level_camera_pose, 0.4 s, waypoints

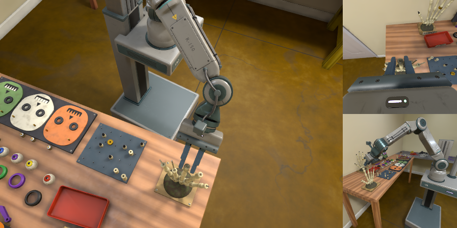R 66 638 183, -29 70 -65, -92 -3 38, 23. Base. Camera 871, 3 88 48, 100 -3 0
R516659296471570435408497538023 B500500500

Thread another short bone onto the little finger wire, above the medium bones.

R517660297471570435408497538029
